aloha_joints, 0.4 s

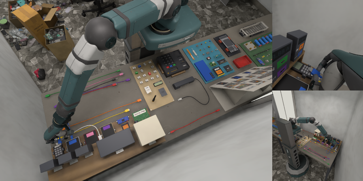R joints 69 73 67 -4 30, 347 -681 914, 35 -6 -94, -6 -100 5, 4, tips 19 33 107, 18 59 108, 6 45 63. Torso joints 801. Base. Camera 520 -355 1690, -33 18 -93, 40 92 3
[1.212, 1.278, 1.168, -0.073, 0.530, 0.04, 0.019, 0.033, 0.107, 0.018, 0.059, 0.108, 0.006, 0.045, 0.063, 0.801, 0.000, 0.000, 0.000]

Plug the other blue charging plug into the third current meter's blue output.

[1.180, 1.480, 0.737, 0.138, 0.524, 0.01, 0.021, 0.055, 0.093, 0.023, 0.038, 0.093, 0.006, 0.044, 0.063, 0.801, 0.000, 0.000, 0.000]
